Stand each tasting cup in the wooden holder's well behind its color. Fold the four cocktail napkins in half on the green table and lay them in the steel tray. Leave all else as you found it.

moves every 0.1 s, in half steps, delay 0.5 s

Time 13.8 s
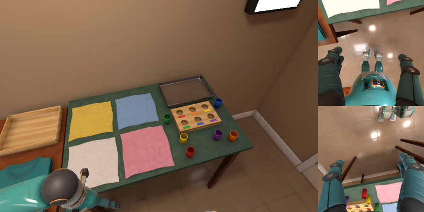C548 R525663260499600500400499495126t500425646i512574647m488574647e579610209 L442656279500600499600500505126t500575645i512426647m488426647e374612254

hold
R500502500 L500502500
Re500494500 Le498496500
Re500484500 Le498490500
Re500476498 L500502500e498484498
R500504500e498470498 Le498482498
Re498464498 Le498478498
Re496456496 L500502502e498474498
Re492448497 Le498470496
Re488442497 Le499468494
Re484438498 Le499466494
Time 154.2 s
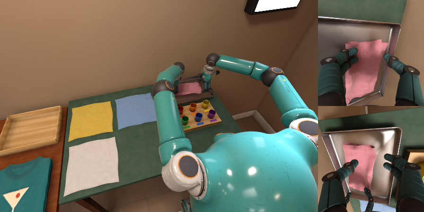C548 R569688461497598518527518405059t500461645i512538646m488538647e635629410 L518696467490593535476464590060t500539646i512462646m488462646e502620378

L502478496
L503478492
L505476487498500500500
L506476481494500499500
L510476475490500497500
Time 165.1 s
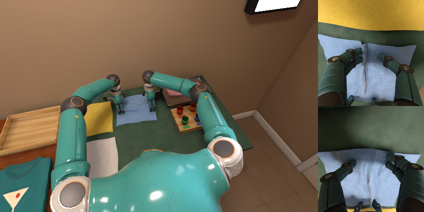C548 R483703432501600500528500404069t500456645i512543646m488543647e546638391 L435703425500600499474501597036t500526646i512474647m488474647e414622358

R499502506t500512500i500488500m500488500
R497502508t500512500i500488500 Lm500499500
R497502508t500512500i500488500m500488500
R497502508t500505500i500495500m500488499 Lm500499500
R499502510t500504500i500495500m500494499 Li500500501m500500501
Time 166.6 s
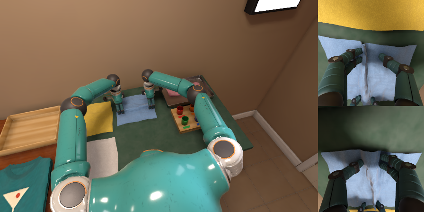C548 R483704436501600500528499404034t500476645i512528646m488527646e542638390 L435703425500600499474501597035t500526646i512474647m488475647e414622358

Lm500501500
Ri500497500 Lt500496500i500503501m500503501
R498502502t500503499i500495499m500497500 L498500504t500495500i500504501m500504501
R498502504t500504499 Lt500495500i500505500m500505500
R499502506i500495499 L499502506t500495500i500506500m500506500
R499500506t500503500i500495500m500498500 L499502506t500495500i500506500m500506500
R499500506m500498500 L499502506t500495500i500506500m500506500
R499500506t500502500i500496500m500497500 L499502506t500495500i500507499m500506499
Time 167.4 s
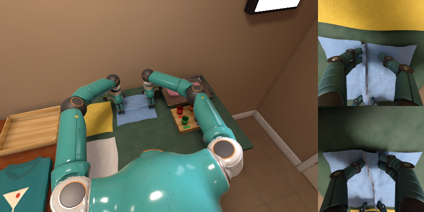C548 R482704436501600500528500404028t500479644i512525646m488524646e541638390 L435703425500600499474501597034t500526646i512475646m488475646e414622358

R499500506t500503500m500497500 L499504506t500495500i500507499m500506499
R498500504i500497500m500497500 L499504506t500495500i500507499m500506500
R496500504t500503500i500497500 L499502506t500495500i500501500m500505500
R496502504i500497499m500497499 L499502506t500495500i500499500m500505500
R498502504t500503499i500497499 L499504506t500495500m500507500
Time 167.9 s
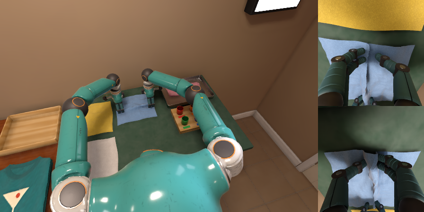C548 R482704437501600500528500404018t500484644i512519646m488520646e539638390 L435703426500600498474501597020t500517646i512480647m488482647e416623358

R501500506i500497500m500497500 L499504506t500495500m500502499
Ri500498500 Lt500495500
Rt500501500i500498500 Lt500495500
Rm500498500 Lt500498499i500503499m500505499
Rt500502501i500498500 Lt500495497i500506498m500508498
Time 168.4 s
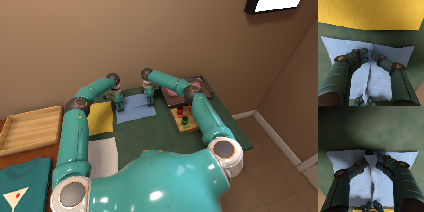C548 R482704439501600500528500404011t500488644i512515646m488517645e538638390 L434703427500600498474501597008t500510646i512485647m488487647e417624359

Rt500502500 Lt500494496i500507498m500509497
Rt500502500i500498500m500498500 Lt500495497
Rt500502500i500498500
Ri500498500m500498500
Rt500502500i500498500
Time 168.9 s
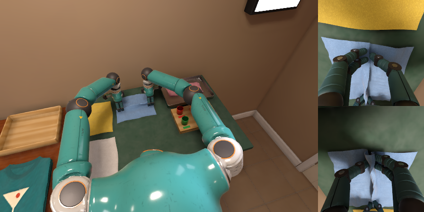C548 R482704439501600500528500404006t500490643i512513645m488514645e537638390 L434703428500600499474501597002t500504646i512484647m488487647e418625359

Rt500502499i500497499m500497499
Rt500505499i500496499m500496499 Lt500498499i500501499m500506498
Rt500507497i500494498m500494498 Lt500510502i500493501m500496500
L500504498t500526502i500481501m500482500
Rt500507497i500493498m500494498 Lt500533501i500475501m500476500
Lt500531500i500479500m500474500
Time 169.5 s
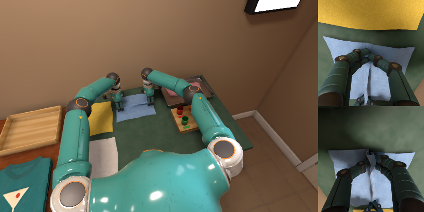C548 R482704439501600500528500404001t500493644i512510645m488511646e537638390 L434703428500600499474501597000t500502644i512488646m488489647e418624359

L500502498t500521499i500484500m500479499
Rm500494498 Lt500509500i500489500m500484499
L500502498t500501500m500489499
L500502498t500497500i500495500m500496500
R498496500 Lt500499500
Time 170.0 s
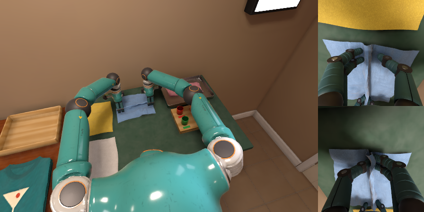C548 R482704439501600500528500404000t500494644i512510646m488510645e537638390 L434703428500600499474501597041t500529646i512470647m488473647e418624359

R498492500 L500500498t500496500i500503500m500505501
R500490500 Lt500492500i500507500m500509501
R500490500 L500500498t500489498i500510499m500511500
R500488500 Lt500490498i500510499m500510499
R500488500 L500502500t500494499i500507499m500508499
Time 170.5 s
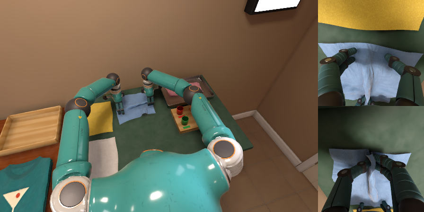C548 R482703439501600500528500404000t500494644i512509646m488510646e537638390 L434703427500600499474501597066t500540645i512460646m488454646e417624359

R500490500 Li500504500
R498490500 L502500498t500499501i500503501
R498490500 Lt500501501m500502501
R500488500 L500500500
R500490500
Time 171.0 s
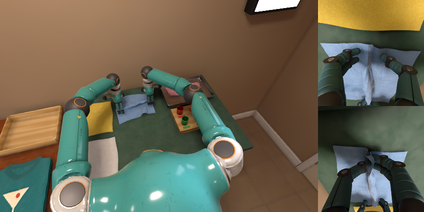C548 R482701439501600500528500404000t500494644i512509646m488510646e537637390 L434703427500600499474501597045t500529644i512469645m488466646e417624358

R500492500
R500496500
hold
hold
L502502500498500498500
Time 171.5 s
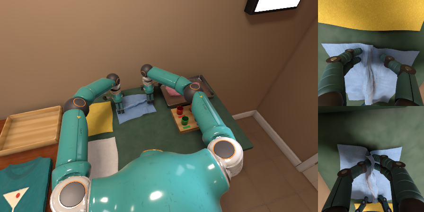C548 R481698439501600500528500404000t500494644i512509646m488510646e538635390 L434703426500600499474501597041t500528645i512472646m488468646e416623358

L502504498494500497500t500497500i500502500m500503500
L504502498t500494499i500504499m500505499
L504502496i500504499
L503504494498500500500t500494499i500504499m500504499
L501502494t500495500i500504500m500503500
L503502494m500503500
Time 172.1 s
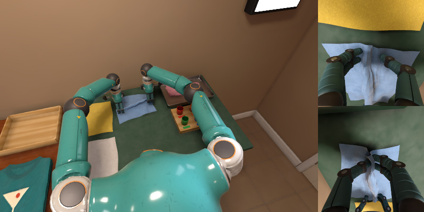C548 R481697439501600500528500404000t500494644i512509646m488510646e538635390 L434703426500600498474502597041t500529645i512473646m488469647e416624358

Lt500496500i500503500m500503500
L502502496t500496499i500503500m500503500
L503502494t500495499i500503500m500503500
L503502494i500503500m500503500
Lt500496500i500503500
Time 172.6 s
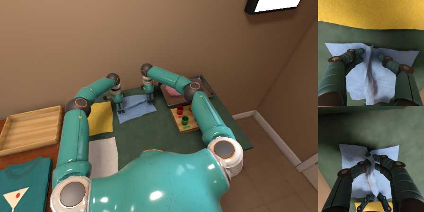C548 R481697439501600500528500404000t500494644i512509646m488510646e538635390 L435703425501600495474505596030t500523644i512478645m488474646e417624359

L502502498m500502500
Lt500496500i500503500m500502500
Lt500496499m500503500
Lt500496499i500503500
Lt500496499i500503500m500503500
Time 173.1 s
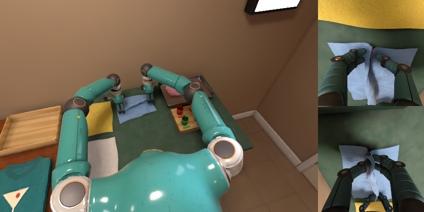C548 R481697439501600500528500404000t500494644i512509646m488510646e538635390 L436703424501600495474505596022t500519644i512482645m488479646e416623358

hold
Lt500496499i500502499
Li500502499m500503499
Lt500498500i500501500m500502500
Lt500500501m500501500
Lt500501501i500499501
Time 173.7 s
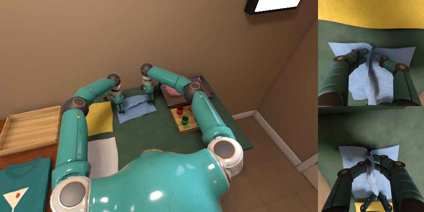C548 R481697439501600500528500404000t500494644i512509646m488510646e538635390 L436703424501600495474505596013t500515644i512487646m488482646e416623358

Lt500498500i500501500m500503500
R500500500 Lt500495498i500504499m500506499
Lt500492497i500506498m500507498
L500502502502500500500i500506498
Lm500506498
Lt500497499i500504499
Lt500497499i500504499m500504499
hold
